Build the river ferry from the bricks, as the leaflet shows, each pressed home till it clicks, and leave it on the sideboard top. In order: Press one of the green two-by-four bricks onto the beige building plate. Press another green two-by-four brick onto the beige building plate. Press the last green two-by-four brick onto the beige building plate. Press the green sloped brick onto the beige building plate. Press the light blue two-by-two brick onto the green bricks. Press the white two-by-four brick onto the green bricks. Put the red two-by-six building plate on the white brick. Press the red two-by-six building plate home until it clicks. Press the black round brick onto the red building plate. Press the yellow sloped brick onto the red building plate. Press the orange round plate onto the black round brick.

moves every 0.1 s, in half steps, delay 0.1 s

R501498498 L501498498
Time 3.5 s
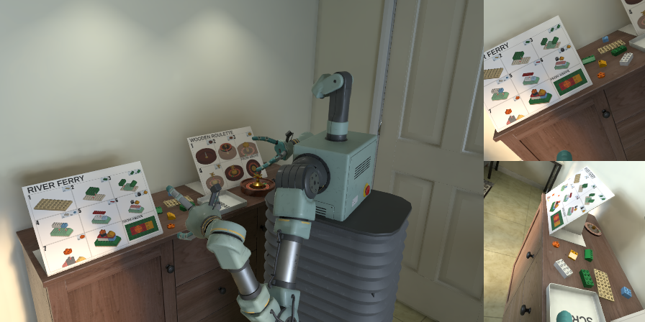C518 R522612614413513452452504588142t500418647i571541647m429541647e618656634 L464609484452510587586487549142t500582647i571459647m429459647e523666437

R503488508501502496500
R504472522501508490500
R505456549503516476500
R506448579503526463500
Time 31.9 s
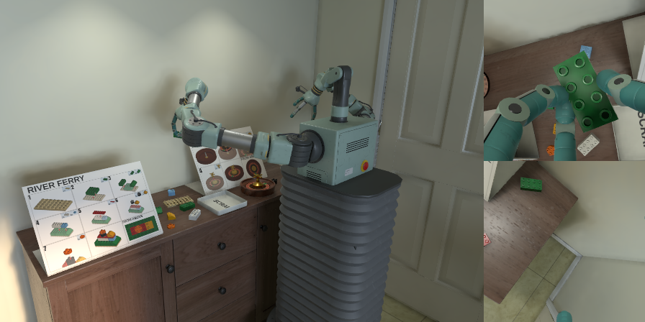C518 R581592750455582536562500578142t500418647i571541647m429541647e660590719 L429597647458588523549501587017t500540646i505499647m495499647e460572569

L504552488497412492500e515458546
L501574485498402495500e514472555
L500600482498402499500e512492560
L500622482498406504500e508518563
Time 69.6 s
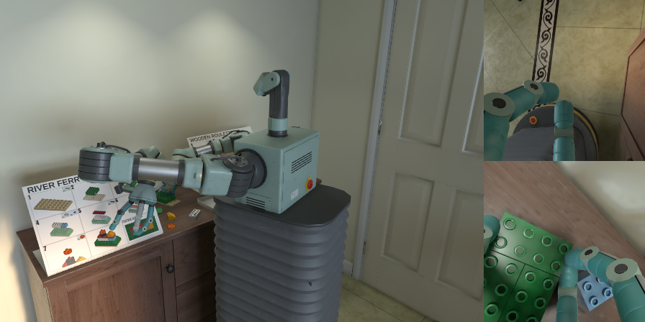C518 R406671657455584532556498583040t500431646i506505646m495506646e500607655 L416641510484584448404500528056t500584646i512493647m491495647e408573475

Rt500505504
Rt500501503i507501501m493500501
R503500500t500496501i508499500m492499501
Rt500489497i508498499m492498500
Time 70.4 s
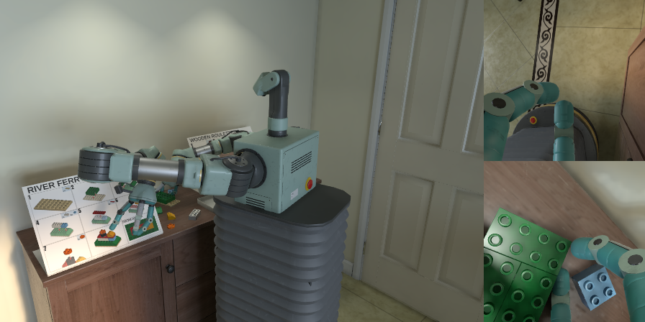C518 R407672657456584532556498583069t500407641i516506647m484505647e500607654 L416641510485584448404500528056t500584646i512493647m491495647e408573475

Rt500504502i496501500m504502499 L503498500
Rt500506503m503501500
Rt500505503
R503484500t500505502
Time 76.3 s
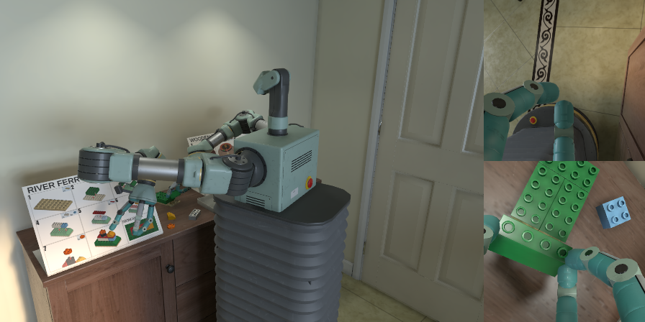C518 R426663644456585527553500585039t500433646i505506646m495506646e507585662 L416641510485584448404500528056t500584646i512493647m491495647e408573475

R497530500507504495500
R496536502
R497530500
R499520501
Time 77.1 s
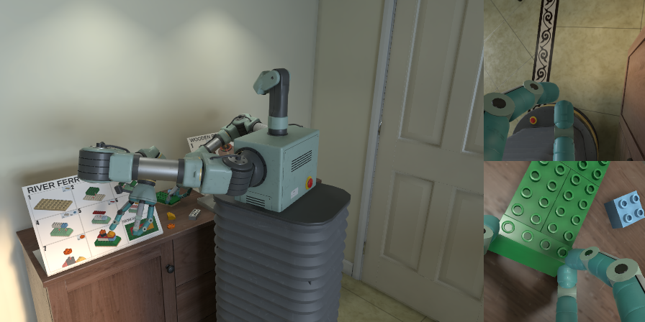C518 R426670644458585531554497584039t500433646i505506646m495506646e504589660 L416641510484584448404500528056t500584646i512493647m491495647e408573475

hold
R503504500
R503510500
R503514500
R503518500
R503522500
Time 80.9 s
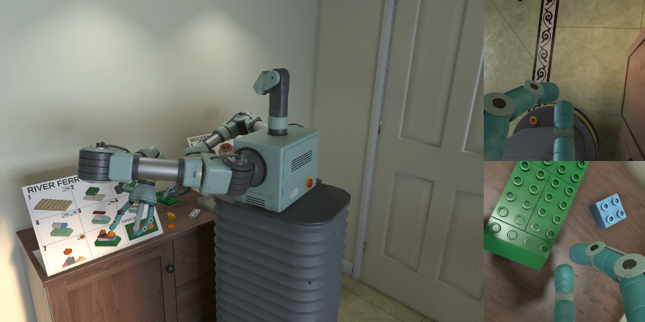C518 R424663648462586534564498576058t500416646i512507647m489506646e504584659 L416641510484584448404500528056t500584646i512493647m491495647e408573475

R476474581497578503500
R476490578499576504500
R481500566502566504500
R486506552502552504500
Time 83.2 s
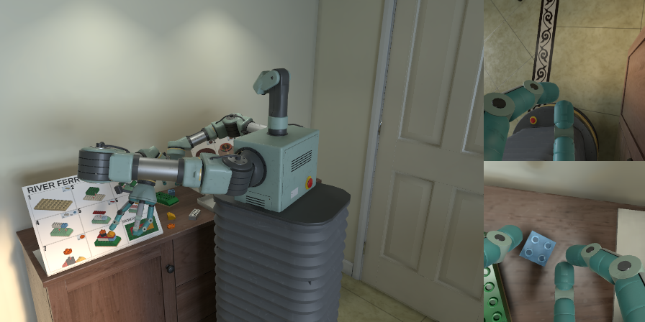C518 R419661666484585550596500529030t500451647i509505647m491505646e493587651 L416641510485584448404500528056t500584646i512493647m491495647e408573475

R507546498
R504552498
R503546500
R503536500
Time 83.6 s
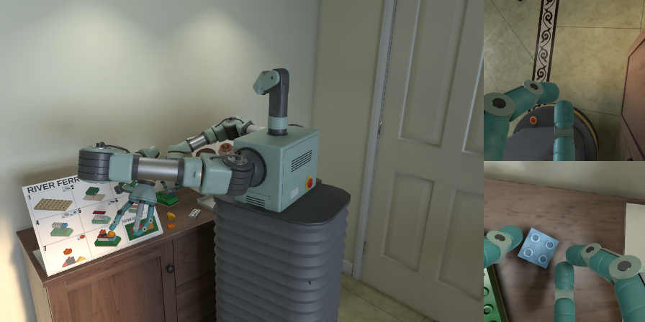C518 R420668666485585550596500529030t500451647i509505647m491505646e493592650 L416641510485584448404500528056t500584646i512493647m491495647e408573475

hold
hold
R503502500
hold
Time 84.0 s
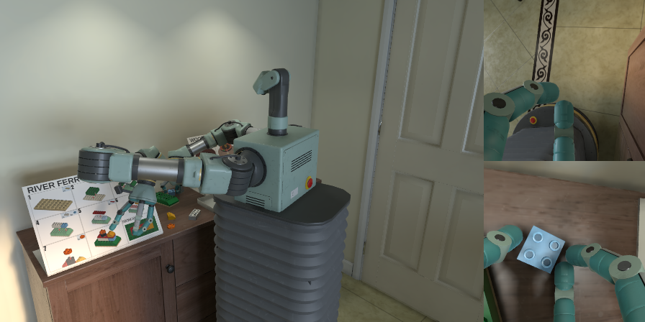C518 R420672666485585550596500529030t500451647i509505647m491505646e492594650 L416641510485584448404500528056t500584646i512493647m491495647e408573475

R503498500
hold
Rt500505500i496498500m504498500
hold
Rt500505500i496498500m504498500
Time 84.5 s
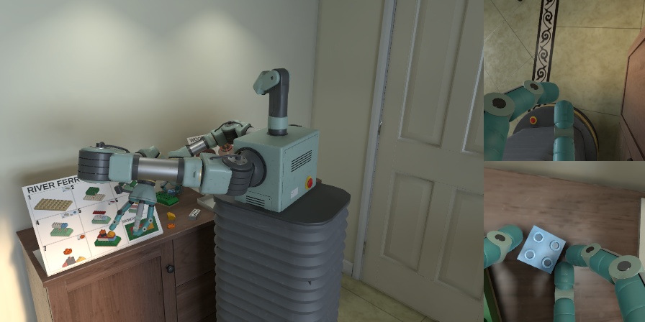C518 R420672666485585550596500529026t500453647i508504647m493504646e492594650 L416641510485584448404500528056t500584646i512493647m491495647e408573475

Rt500505500i496498500m503498500
Rt500505500
Rt500505500
Rt500511498i485492490m515492491
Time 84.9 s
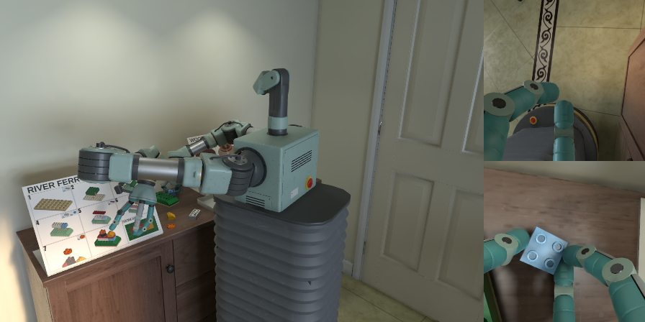C518 R420672666485585550596500529022t500458647i507503648m493503648e492594650 L416641510485584448404500528056t500584646i512493647m491495647e408573475

Rt500522493i473485477m527485478
Rt500531488i465480464m535480465
R503494500i466481466
R503488500t500531488i465480466m535481466
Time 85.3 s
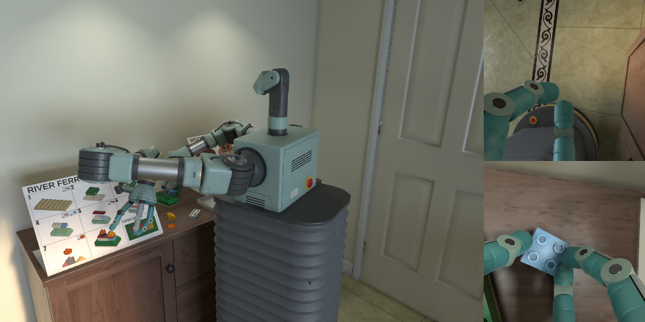C518 R420672666485585550596500529017t500461646i505502646m495502647e492594650 L416641510485584448404500528056t500584646i512493647m491495647e408573475

R504470498
R505452494499494499500
R504434474496478499500
R504424450496456499500
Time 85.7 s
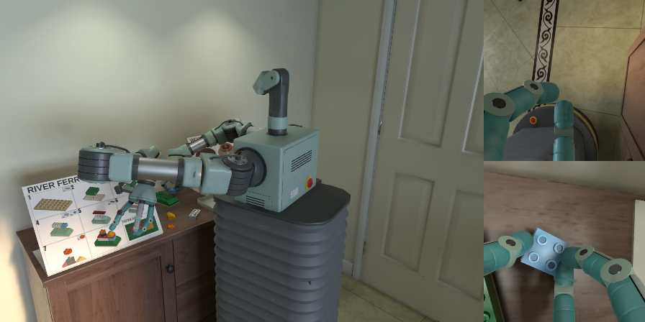C518 R420668665484585550595500530017t500461646i505502647m495502647e494590651 L416641510485584448404500528056t500584646i512493647m491495647e408573475

R506434425496434499500
R507452409497420500500
R506476406500418500500
R505496413503426503500
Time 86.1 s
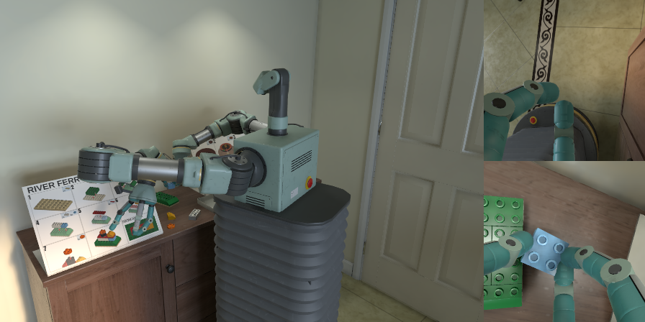C518 R420658653469586540579500562017t500461646i505502647m495502647e500582657 L416641510485584448404500528056t500584646i512493647m491495647e408573475

R505516437503446503500
R504528460500466503500
R503524481
R502514491499492501500
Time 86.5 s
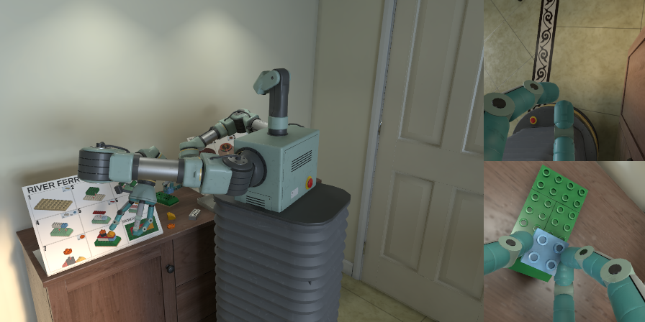C518 R420661643457585530557500582017t500461646i505502647m495502647e502585658 L416641510485584448404500528056t500584646i512493647m491495647e408573475

hold
hold
hold
R503500500504500501500
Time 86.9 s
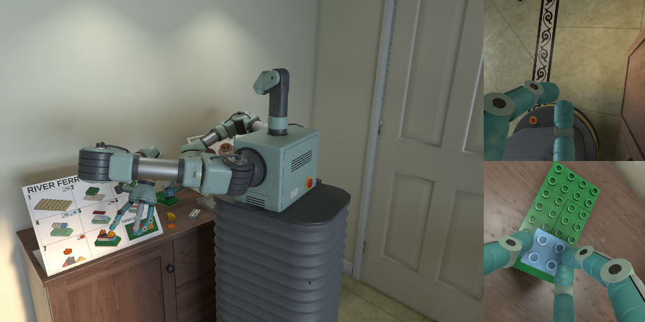C518 R420662642456585528555500583017t500461646i505502647m495502647e502585658 L416641510485584448404500528056t500584646i512493647m491495647e408573475

R504504501509500502500
R503510500
R503514500506500503500
R503516500
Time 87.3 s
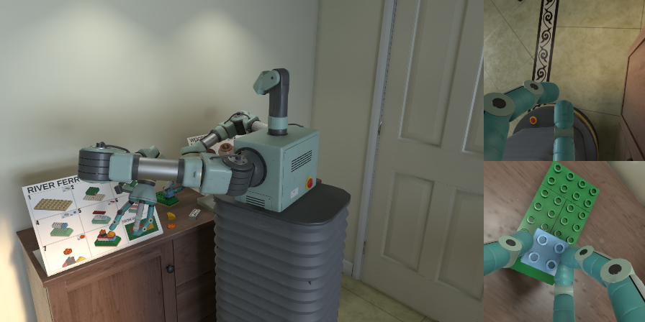C518 R420664642455584531555498584017t500461646i505502647m495502647e501586658 L416641510485584448404500528056t500584646i512493647m491495647e408573475

R504512501
R504506501
R503502500
hold
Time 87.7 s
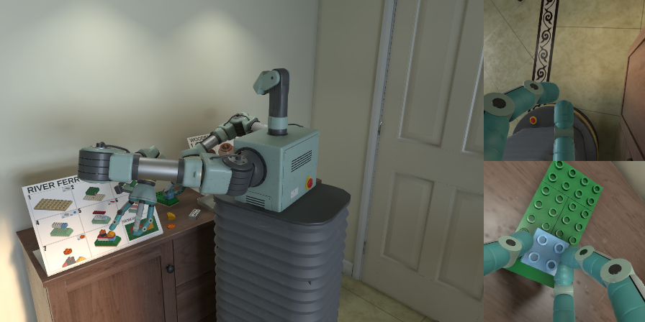C518 R420665642455583532555498583017t500461646i505502647m495502647e501587658 L416641510485584448404500528056t500584646i512493647m491495647e408573475

hold
R503502500
R503508500
R503512500
R503516500
R504520501
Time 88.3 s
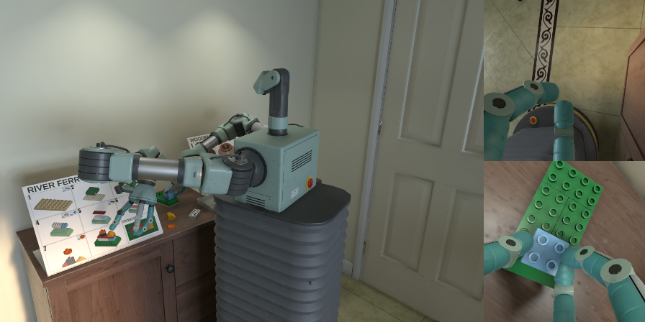C518 R420666642455583532555498583017t500461646i505502647m495503647e501588658 L416641510484584448404500528056t500584646i512493647m491495647e408573475

R503524500
R504524501
R504528501
R504532501
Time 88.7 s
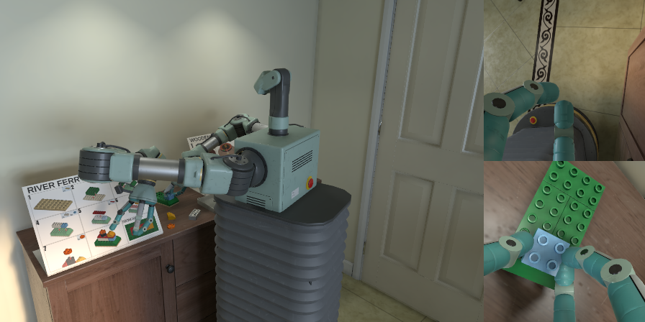C518 R420666642454583532555499583016t500462646i505503647m496503646e501589658 L416641509484584448404500528056t500584646i512493647m491495647e408573475

R501498501500500497500
hold
hold
hold
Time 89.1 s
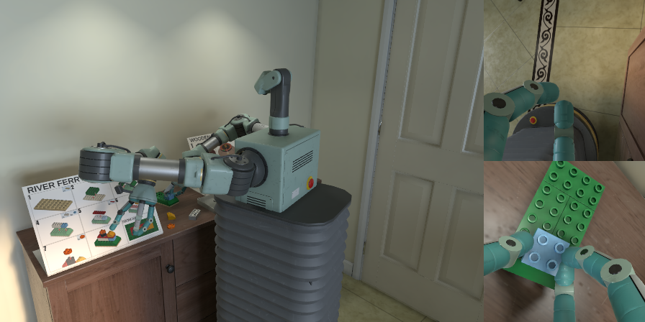C518 R419666642454583532555499583016t500462646i505503647m496503646e501589658 L416642510485584448404500528056t500584646i512493647m491495647e408573475

hold
hold
R506502500t500490500i491495493m507496494
Rt500479499i505503500m494503500
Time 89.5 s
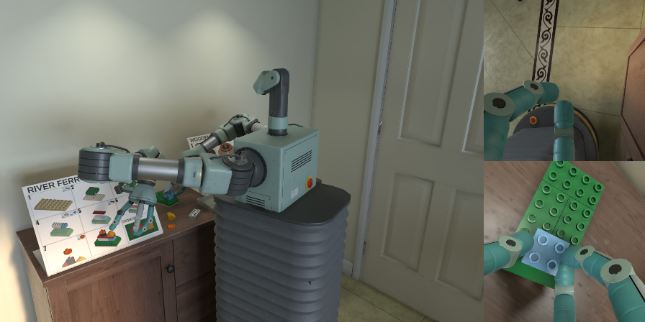C518 R419666642454583532555498583017t500461646i505503647m495503646e501588658 L416641510484584448404500528056t500584646i512493647m491495647e408573475

Rt500477498
Rt500482498
Rt500502500m494506502
Rt500511502m491508504
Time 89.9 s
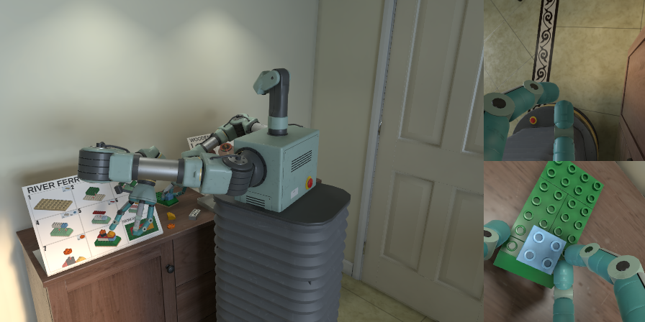C518 R420667642455583532555498583038t500437644i509505647m493504645e501589658 L416641510485584448404500528056t500584646i512493647m491495647e408573475

Rt500513502m489509505
Rt500508501m487509506
Rm488506505
Rt500502500m488503505
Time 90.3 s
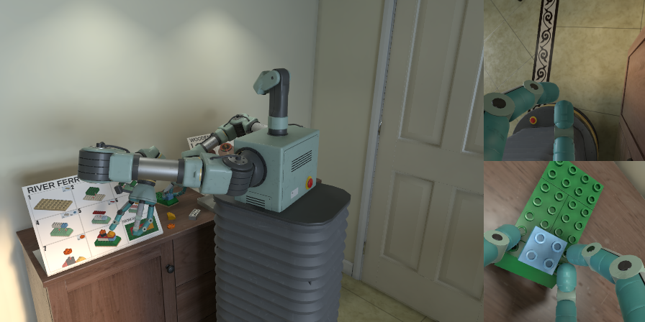C518 R419666642454583532555498583032t500451646i510505647m491509646e501588658 L416641510485584448404500528056t500584646i512493647m491495647e408573475

Rm488499505
Rm488497504
Rm488496504
Rm488496503
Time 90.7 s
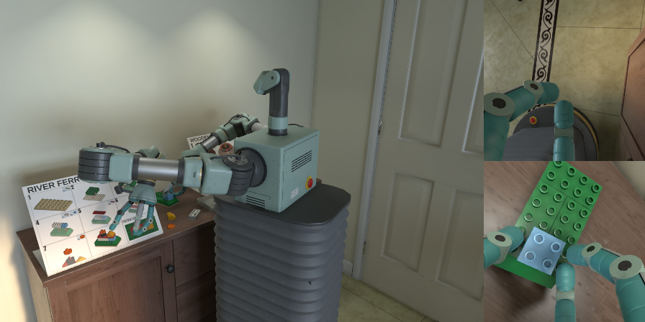C518 R420666642454583532555498583031t500452646i510505647m490506647e501588658 L416641510485584448404500528056t500584646i512493647m491495647e408573475

R504490498m489496503 L505496507501506496500
R504464498 L508492521505516488500
R513430504496506502500m490500503 L514492542509534478500
R528396514489518503500m498505500 L522494563512552468500
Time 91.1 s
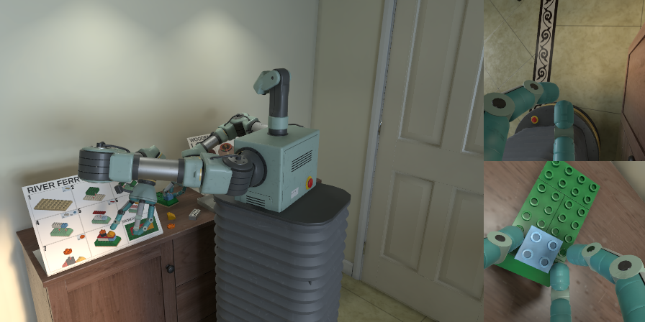C518 R420664642455583532555498583035t500452646i510505647m482502649e502585658 L416641512485585450406503533056t500584646i512493647m491495647e408573476

R554386524478534507500m507504498 L528498579514568461500
R581394538468552512500t500499500m509503497 L532502590518578457500
R602414548461566513500 L533504597519584458500
R615432555457574515500m504500499 L534508600522588461500
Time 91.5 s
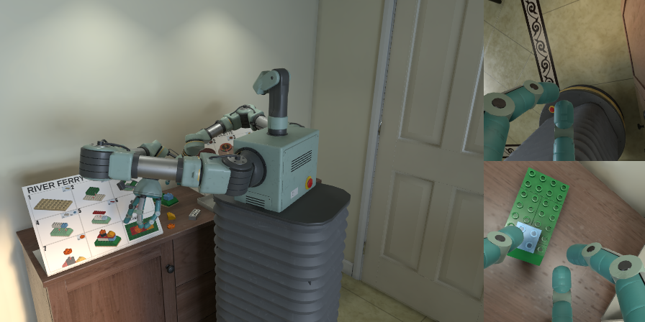C518 R429647647457585530571510570033t500452646i510505647m487506647e514576665 L420641524488592462427518566056t500584646i512493647m491495647e406573482

R621448557455580514500 L534510600525590463500
R623460557455584514500 L532510599527592467500
R625470559457586512500 L532512599527592473500
R625478559458586511500 L532512599529594477500
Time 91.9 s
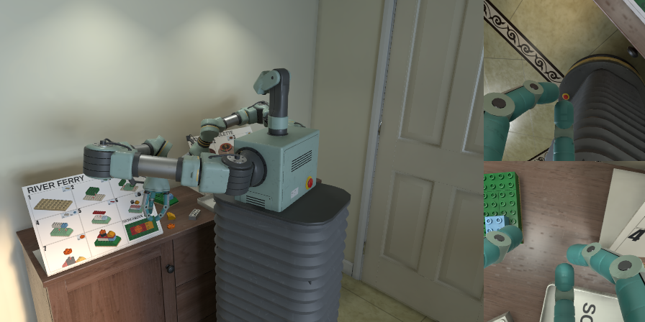C518 R448638656463589526591530527032t500451646i510505647m490506647e535577673 L425643542492598480473518595056t500584646i512493647m491495647e405576489

R626486560458588511500 L532514599527594482500
R626490560459588509500 L532514599529594486500
R628494558461590508500 L532516599531594490500
R626496557464590508500 L531518598532596494500
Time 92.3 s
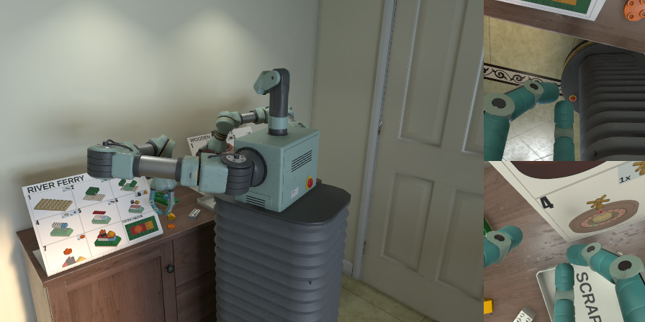C518 R469636666469593522589536473032t500451646i510505647m490506647e556580676 L431646559497600498526503596056t500584646i512493647m491495647e405579497

R626500557466592505500 L532518596534596498500
R626502557468592503500 L532520596534594504500
R625506559469592504500 L531520598536594508500
R626510557470592503500 L531522598536592511500
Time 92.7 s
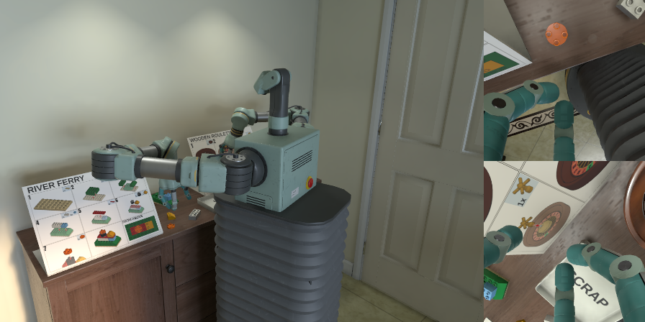C518 R489637675476596517561529426032t500451646i510505647m490506647e576584675 L436650575502599517572487568056t500584646i512493647m491495647e405583504

R626512557472594501500 L531524598538592515500
R625514556473594500500 L529528596539590519500
R623518557476594500500 L530530592538586523500
R623520557477594498500 L529532585537578525500
